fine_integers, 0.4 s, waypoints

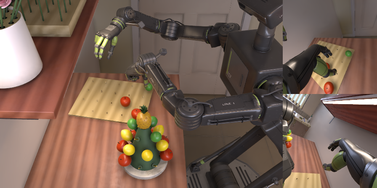R 612 -201 295, 38 43 -82, 53 63 57, 58, tips 15 10 124, 23 83 126, 6 83 126, -10 41 66, -22 39 59. L 460 -186 143, -16 -9 -98, -50 87 0, 53, tips 15 -13 124, 24 -80 126, 6 -80 126, -10 -40 66, -21 -39 59. Base. Camera 623 878 1015, -11 -74 -66, -99 17 -2
61240,-20054,29487,9719,26364,8240,5842,1508,996,12447,2330,8328,12576,624,8349,12564,-985,4052,6574,-2157,3874,5950,46025,-18629,14342,7685,-28646,718,5273,1500,-1260,12446,2398,-8027,12580,644,-8039,12553,-988,-4016,6601,-2138,-3893,5945,0,0,0

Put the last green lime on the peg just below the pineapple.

61243,-20048,29490,9721,26362,8246,5872,1498,964,12446,2325,8310,12576,619,8410,12559,-993,4076,6485,-2115,3924,5918,40975,-27127,7256,6962,-30538,55,5395,1459,-1219,12448,2399,-8061,12578,648,-8056,12557,-992,-4017,6576,-2098,-3900,5899,-2,9,-1
